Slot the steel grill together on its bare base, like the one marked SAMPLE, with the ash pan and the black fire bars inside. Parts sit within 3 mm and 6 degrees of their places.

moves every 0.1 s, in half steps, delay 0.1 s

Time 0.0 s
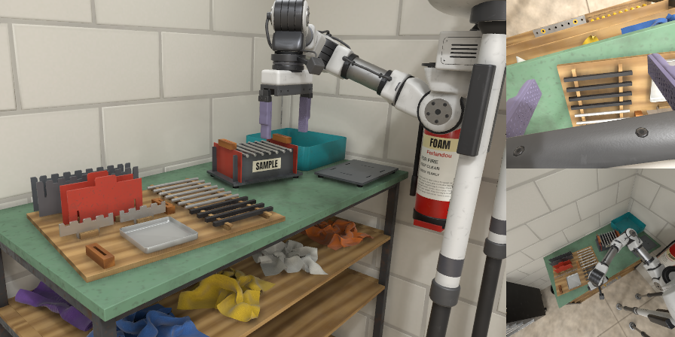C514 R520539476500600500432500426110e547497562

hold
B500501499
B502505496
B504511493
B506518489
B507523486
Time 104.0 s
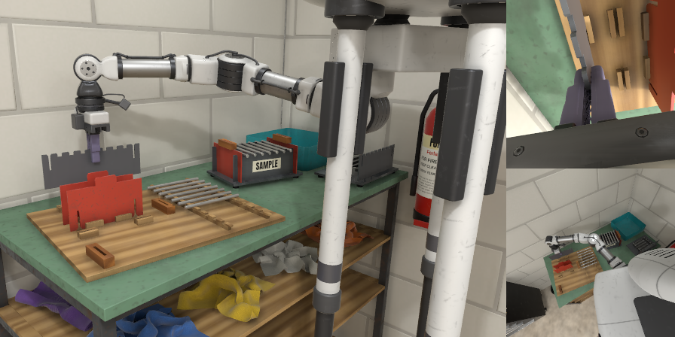C514 R405567525500600501567501425004e489511549

R611452566499498499500e599460590
R611450566500498497500e603460577
R612450567e607462567
R612448567500498500500e611466560
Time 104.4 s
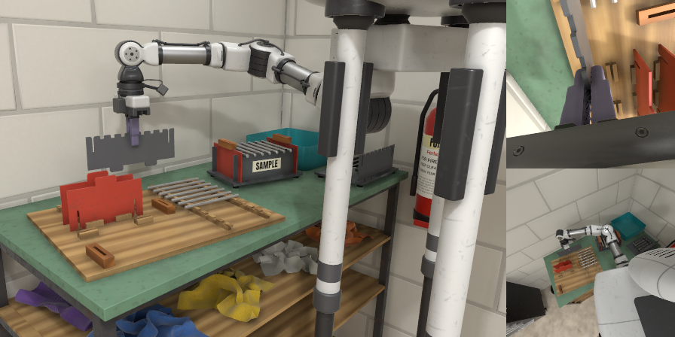C514 R426558538500600500568500427004e509503568

R612448567500496500500e616470552
R611448566e616472543
R612452567e619476534
R612458567499498499500e620482527
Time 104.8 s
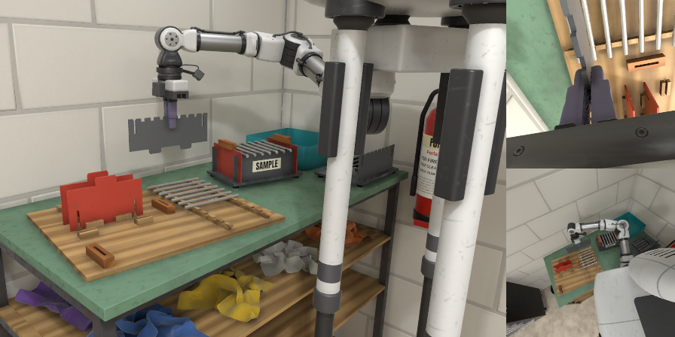C514 R451548554499600500569501428004e538495581

R615468570e622492522
R618480570500498500500e625500516
R618492570501498499500e625508510
R618496570e623514503
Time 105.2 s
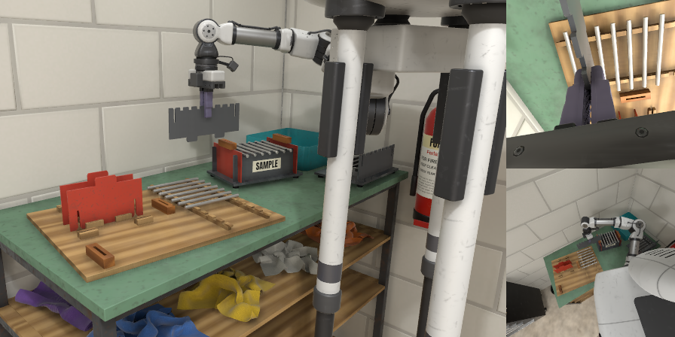C514 R472544566499600500570501429004e557495584

R618496573500498500500e623518495
R618496573500496500500e623520486
R618496573e615522479
R618496570499498499500e607524474
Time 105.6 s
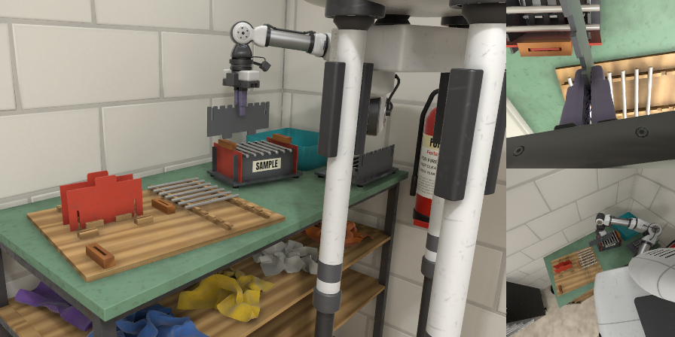C514 R498544583500600501572501431004e588499583

R618498570e601524469
R617498571500498500500e595524463
R617496571e588512456
R617496571500498500500e580490447
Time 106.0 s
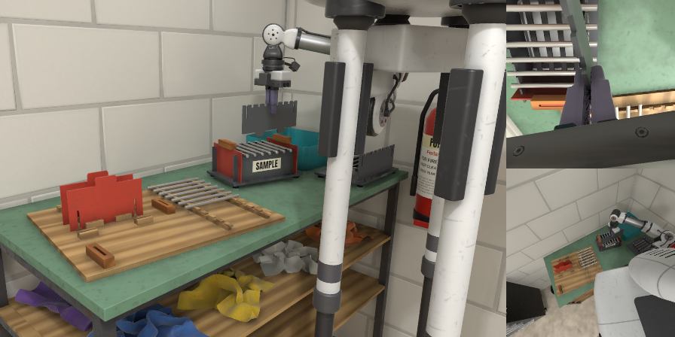C514 R519544596500600500573500432004e603503578

R618494570500498500500e572488447
R617494568e561504456
R615496570501498499500e551516463
R617498571501498499500e543514466
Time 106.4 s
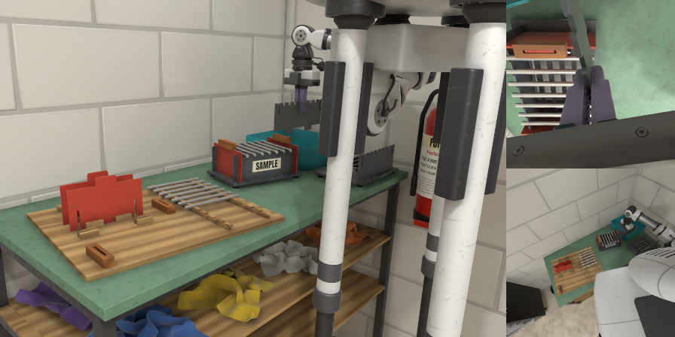C514 R542544611500600500574500433004e619504568

R611512569500498500500e536492462
R604538562500498500500e532502469
R591568555e528524479
R579590550e524546489
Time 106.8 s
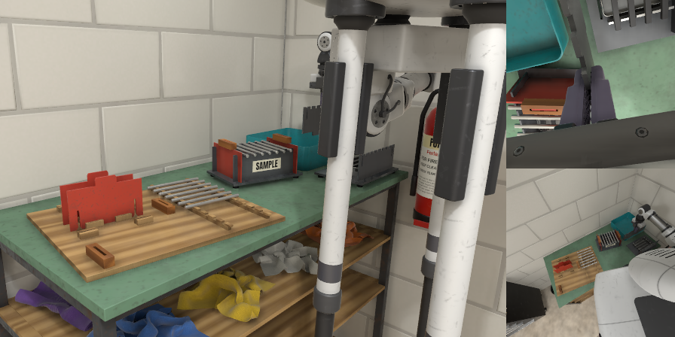C514 R567552626500600500575500434004e628507560

R571596544500498500500e520554494
R565590539e515550495
R548578528e508542500
R526564516e503532503
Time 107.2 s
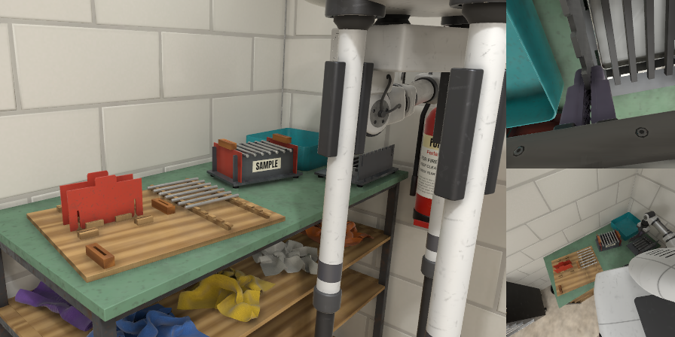C514 R579569633500600500576500435004e631515559

R506542505e501520501
R499518501
hold
hold
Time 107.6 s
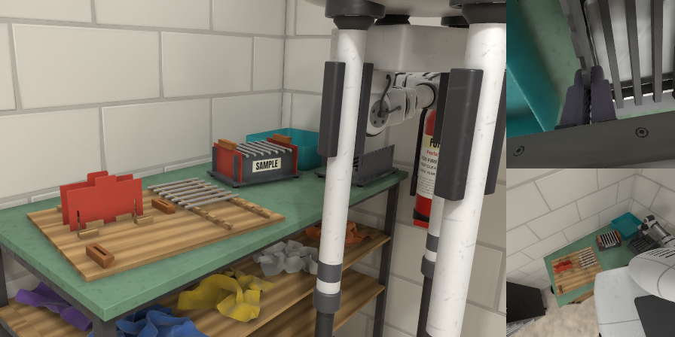C514 R581577635500600500576500435004e632520559

hold
R499500499
R501504499
R503506497
R501506499
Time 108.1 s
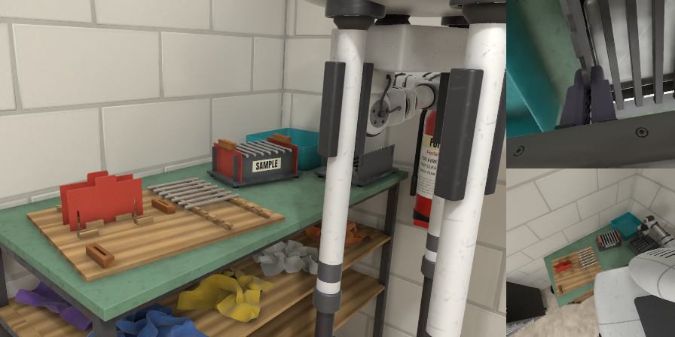C514 R581578635500600500576500435004e632521559

R499504499
R497502500
R499500501
R499498501
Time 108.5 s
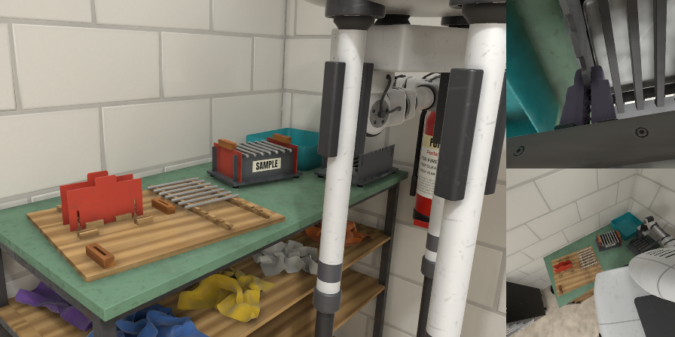C514 R581580635500600500576500435004e632522559

R499498501
R497500500
R497502500
R499506499
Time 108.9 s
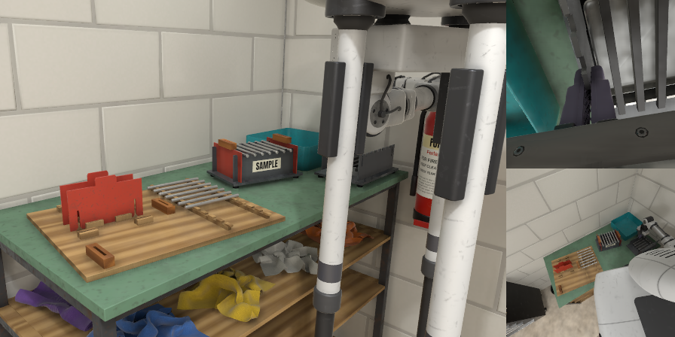C514 R581580635500600500576500435004e632522560

R500508500
R500508500
R500504500
hold
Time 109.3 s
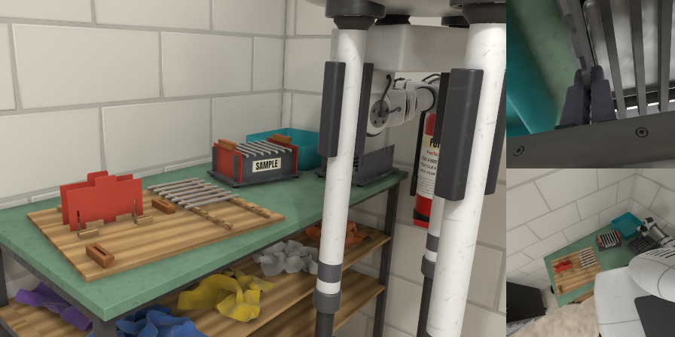C514 R581583635500600500576500435004e632523560

hold
R500500500500500500512
hold
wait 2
R500496500
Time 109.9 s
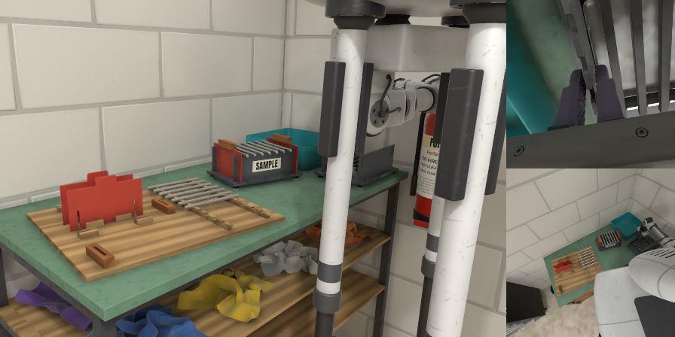C514 R581583635500600500576500435016e632524560

R500472500
R497446497500500500510e499470499
R478430482e500458494
R455430463e497460497
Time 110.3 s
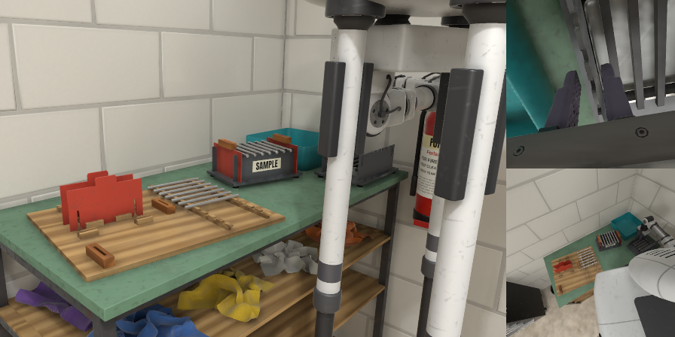C514 R580576634500600500576500435026e632518559

R426442444500502500500e496468499
R409458431e492470503
R400468423500502500500e485474510
R398470421499502501500e481476515
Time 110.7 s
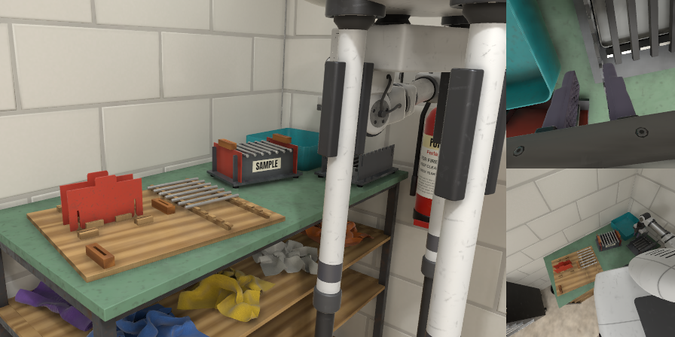C514 R568566624500600501575500434026e631514559

R396476421499502501500e474478522
R396484421499504501500e467482529
R394492420e459482535
R394498420e452484540
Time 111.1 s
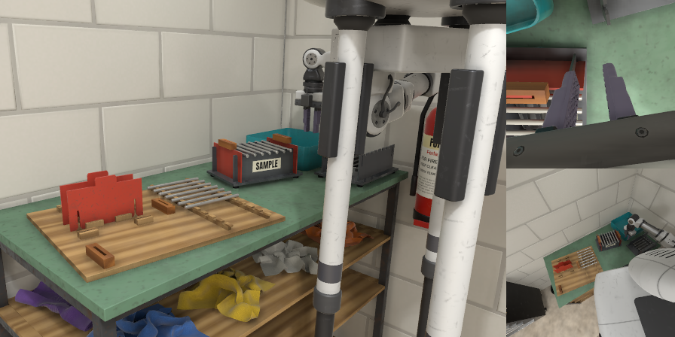C514 R547560608500600501574500433026e626509563

R394500420500502500500e443480543
R394500420e435482546
R394500420499502501500e424478546
R396500418499502501500e417478545
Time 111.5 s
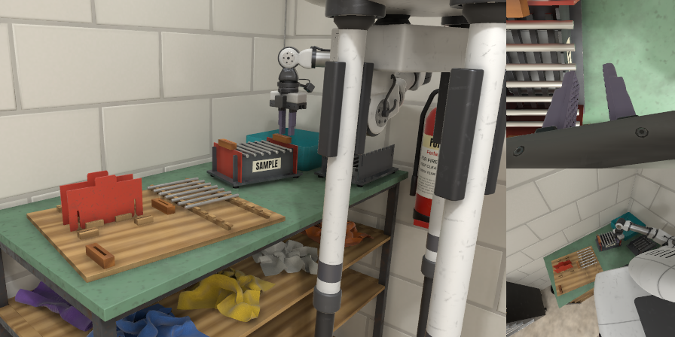C514 R523560589500600501573500432026e610503574

R396500421499504501500e407478544
R397500420e397480540
R396500421499502501500e388480535
R396502421500502500500e382482529
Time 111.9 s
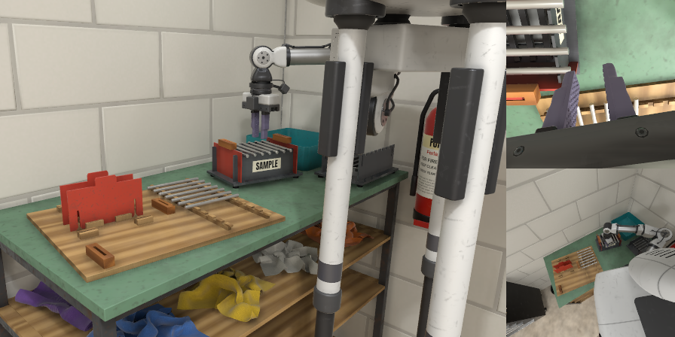C514 R502560572500600500572500430026e589499582

R394502420e374510532
R394502420499502501500e369522525
R394502420499504501500e370512513
R396502421e371496497
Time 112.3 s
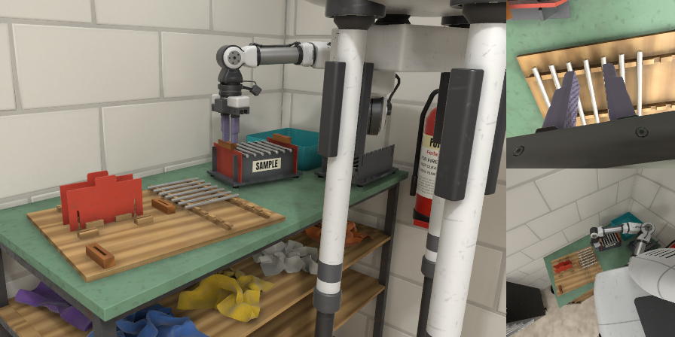C514 R483560558500600500571500429026e569500586

R396502418e369492484
R396502421501502501500e372496476
R396502421e374500467
R396502421499504501500e378500457
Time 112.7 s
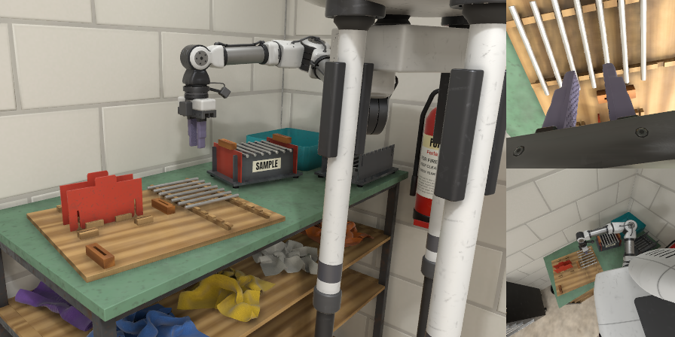C514 R462561541501600500569500428026e542499584

R396502418e384500448
R394502420e386504440
R394502420501502501500e392510434
R396504421e394516426
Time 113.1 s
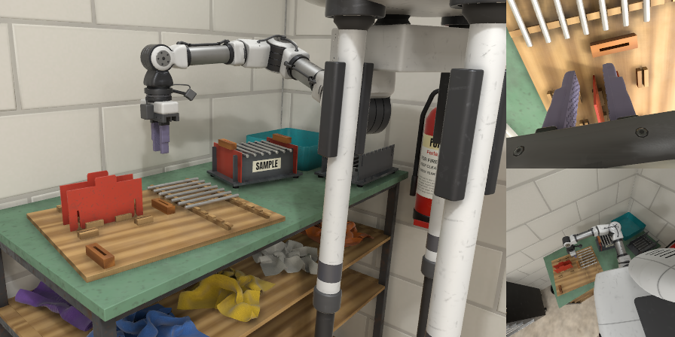C514 R441561524501600500568499427026e518499573

R396504421499502501500e403516420
R399502424499502501500e408520414
R412502436e427516420
R435502453
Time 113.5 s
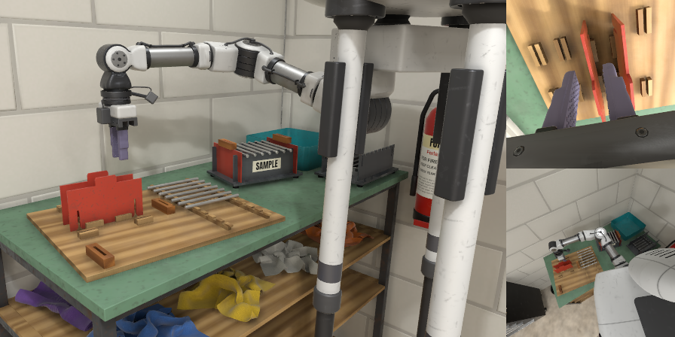C514 R420562508501600500567499426026e497503556

R464502477
hold
hold
hold
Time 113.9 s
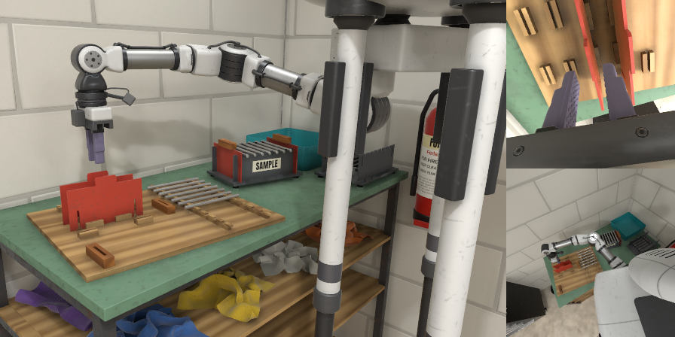C514 R412563501501600500567500425026e490505547

R500516500
R500534500
R499548501500502500500
R499550501
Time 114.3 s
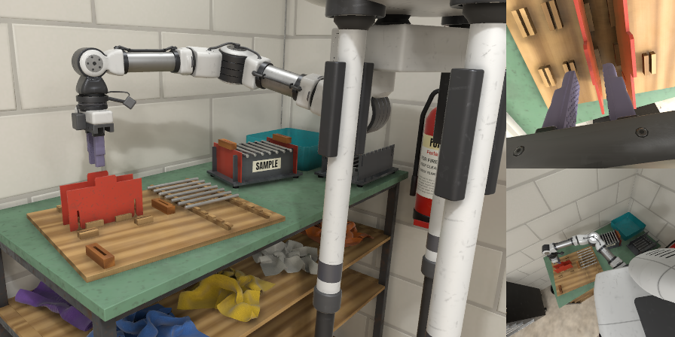C514 R412566501500600500567500426026e490506548

R500550500e497518503
R501548501
R500540500
R500530500
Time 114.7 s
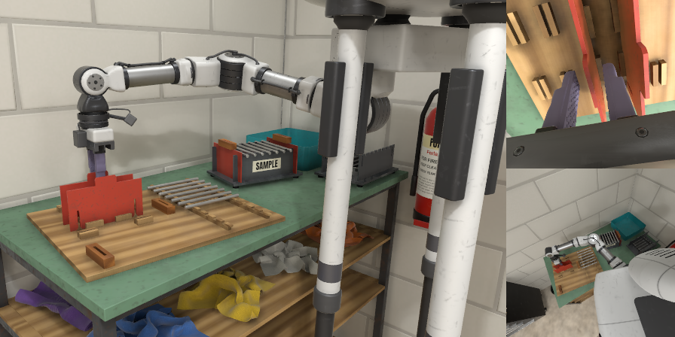C514 R412577501500600500566500425026e489512549

R500516500
R500506500
hold
hold
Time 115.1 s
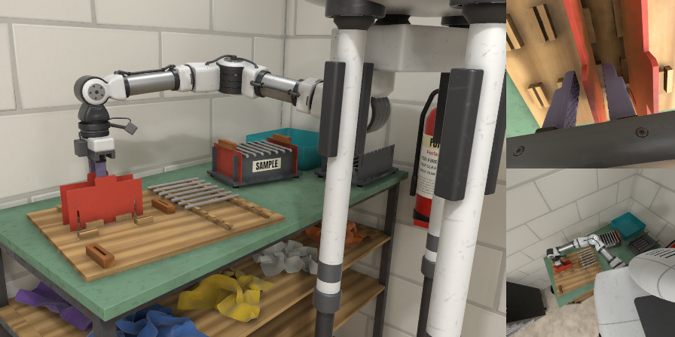C514 R412580501500600500566500425026e489513549

R500500500500500500474
hold
hold
hold
hold
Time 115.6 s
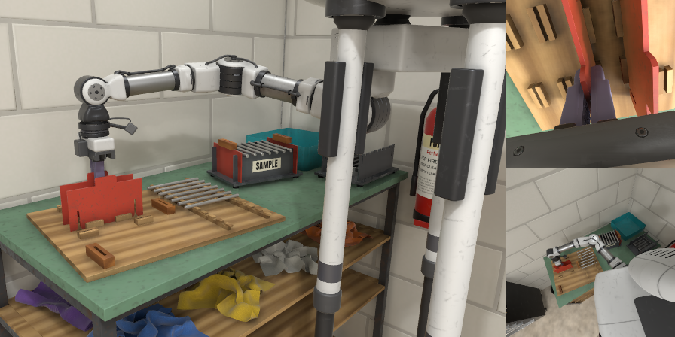C514 R412580501500600500566500425004e489513549

hold
R500488500
R500468500
R501448501e507468498
R507442504
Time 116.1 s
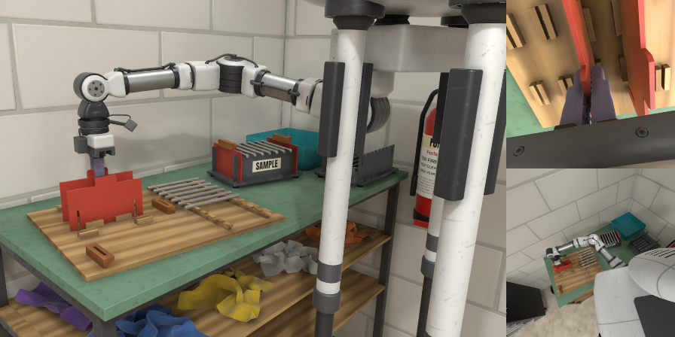C514 R412575501500600500566500425004e489511549

R530446520501506501500
R562462542500512500500
R588470564500518500500e576468580
R603472572500520500500e592464583
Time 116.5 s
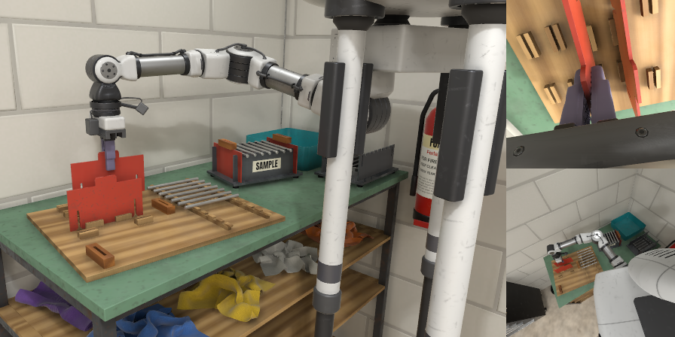C514 R422567509500600500560500420004e499505559

R608466574500522500500e603458577
R611466574499522499500
R610466576499522499500e608500572
R610466576500522497500
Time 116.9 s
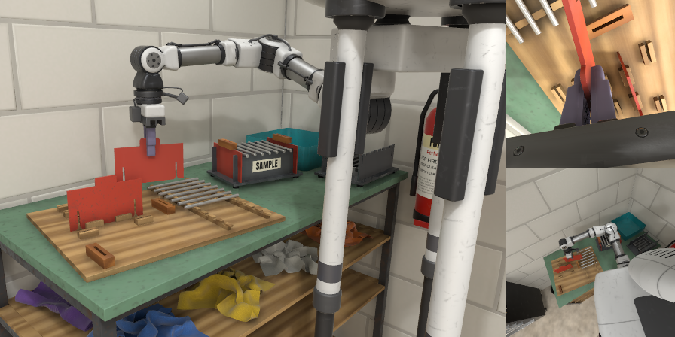C514 R441562522499600500549500413004e515499571

R610466576501522499500
R610466576500522500500e630480540
R608466574500522500500e633482531
R610466576500524500500e632488520
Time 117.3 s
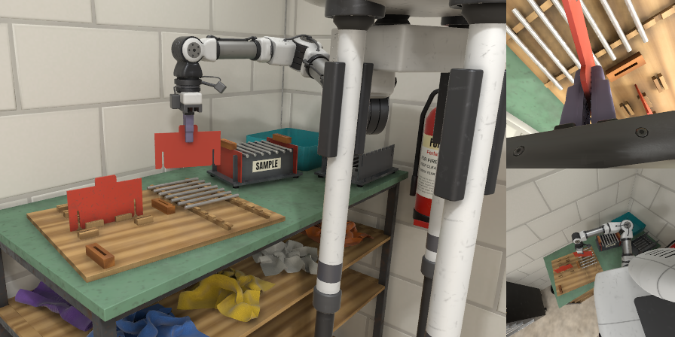C514 R466554540499600500533500406004e546497584

R608466574499522499500e635492511
R610466576499522499500e639496501
R610464576500522500500e636498490
R610466576501522499500e634504483
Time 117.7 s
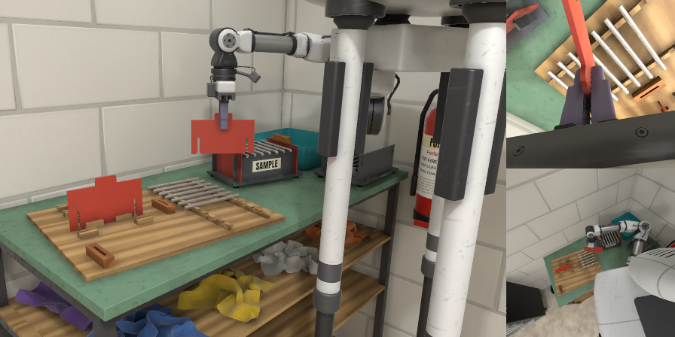C514 R488548555499600500518500402004e574497585

R608468574500522500500e628510475
R609472577500524500500e623514468
R611480577500524500500e622502452
R611490577500522500500e614502445
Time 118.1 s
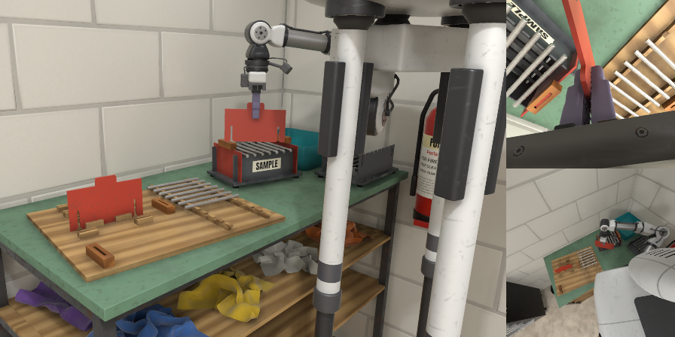C514 R507543569499600500504500400004e593499581

R611496577500522500500e604514444
R611496577500522500500e592522446
R613496578499524499500e582526448
R613496578500524500500e571522448
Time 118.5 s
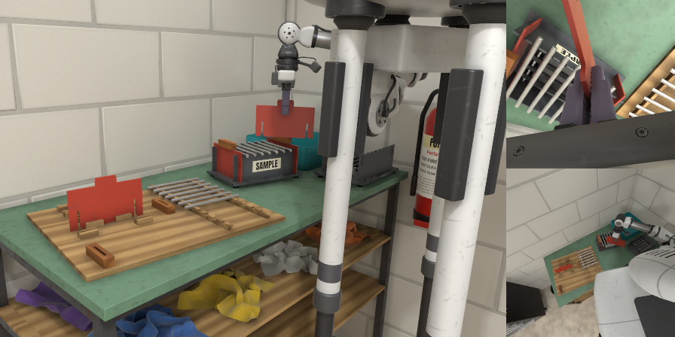C514 R529543585499600500489500401004e615501570

R611498577500524500500e562506443
R611498577501522499500e553502446
R611498577501522499500e542506455
R610500579500522500500e534494458
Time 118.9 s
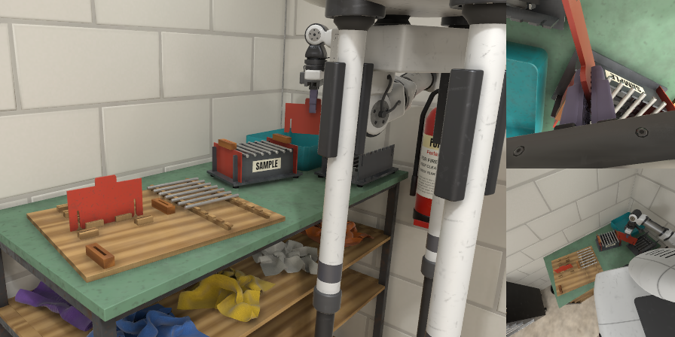C514 R551543601500600500473500404004e628504559

R610506579500524500500e524480460
R610508579501524499500e517486470
R611512577501522499500e514506483
R610514579500522500500e508514494
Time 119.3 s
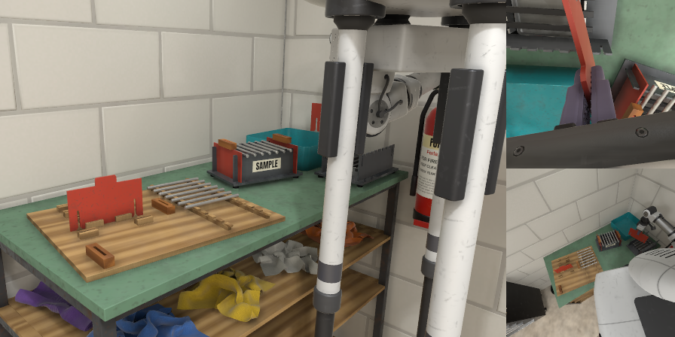C514 R577545619500600500456500410004e634503551

R610516579500522500500e503516503
R609516577500522500500e496514513
R607512576501522499500e491512519
R606506574501522499500e482508527
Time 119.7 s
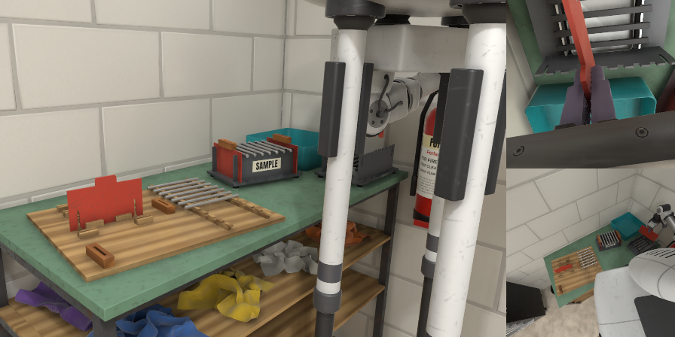C514 R596549633500600499444499417004e635506552

R587510562501518499500e482508525
R554524539503512500500e491514519
R523528519e499514507
hold
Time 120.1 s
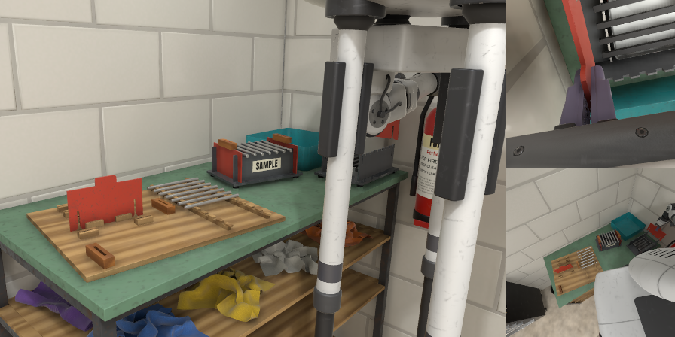C514 R611553644500600500435500424004e632508556

R500500503500500500500
R497496500
hold
R499500499
R499508499
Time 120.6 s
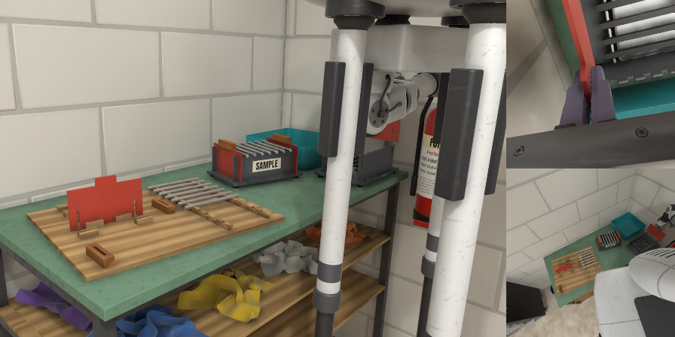C514 R611554644500600500435500424004e632509557

R499518499
R500526500
R500532500
R500536500
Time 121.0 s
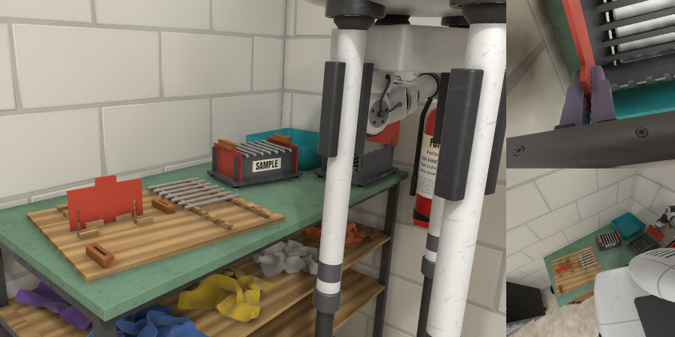C514 R611559644500600500435500424004e633512556

R499534499
R499530499
R500524500e501508501
R501520499e503506497
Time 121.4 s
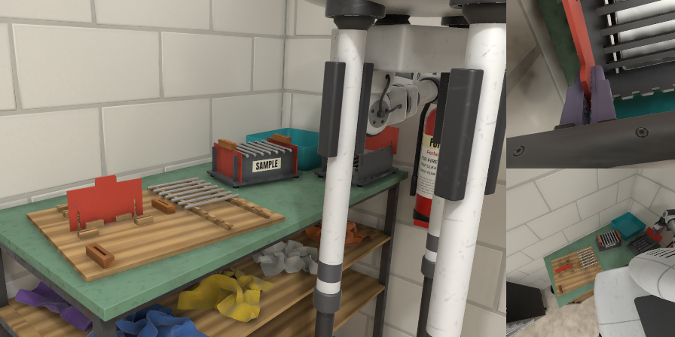C514 R611566644500600500435500424004e634516556

R501520499e503506497
R500524500e501512501
R500530500e501514501
R499534499e503518500
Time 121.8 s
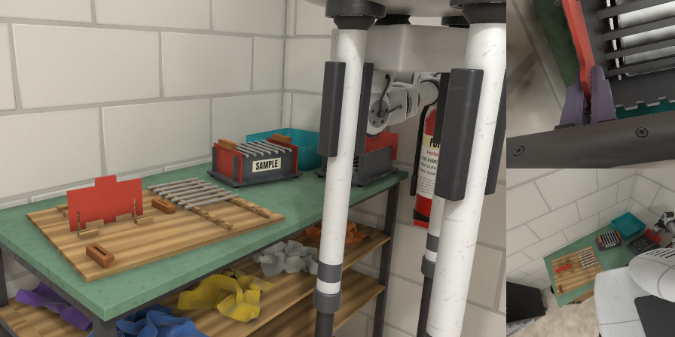C514 R611571644500600500435500424004e634517556

R499530499e503518500
R500524500e500510503
R500514500
hold
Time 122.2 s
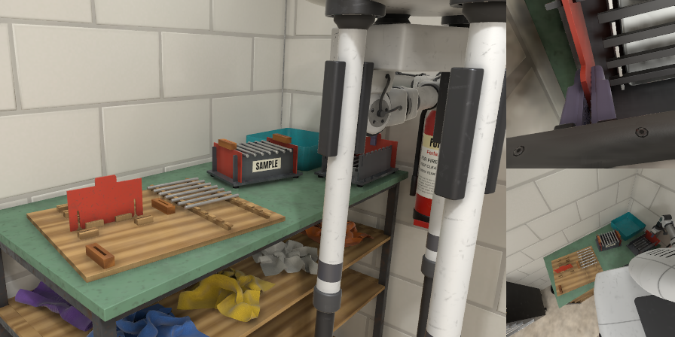C514 R611578644500600500435500424004e635521556

hold
hold
R500502500500500500512
hold
hold
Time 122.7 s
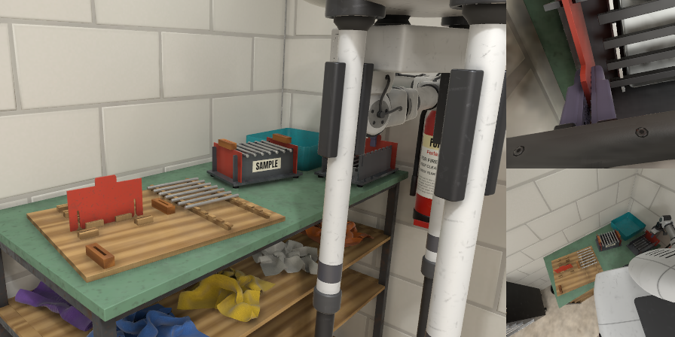C514 R611578644500600500435500424008e635521556

hold
hold
hold
R500484500
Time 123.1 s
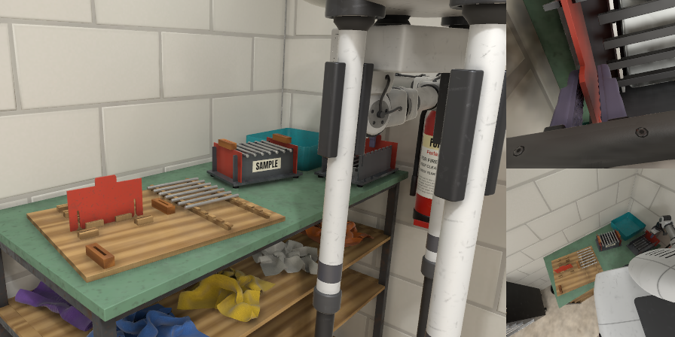C514 R611579644500600500435500424016e635521556

R500456500
R491430495500498500510
R480416484500496500500e500456492
R454428465500490500500e506458481
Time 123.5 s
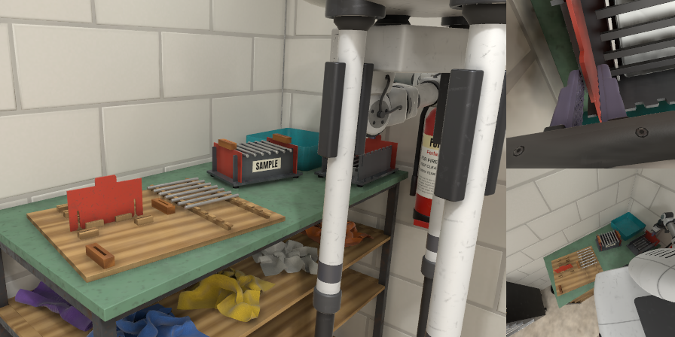C514 R610567643500600500436500423016e635515555

R423456442500484500500e513472474
R401486424499480501500e516490474
R394498417499478501500e514496480
R391500417499478501500e509494484
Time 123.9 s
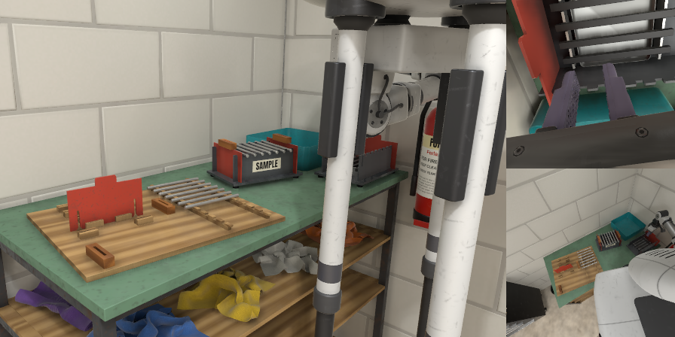C514 R592561629500600501446501416026e637511550

R391502417499476501500e503494494
R391502417499476501500e497496503
R393502418500478500500e492498512
R391502417500478500500e484494520
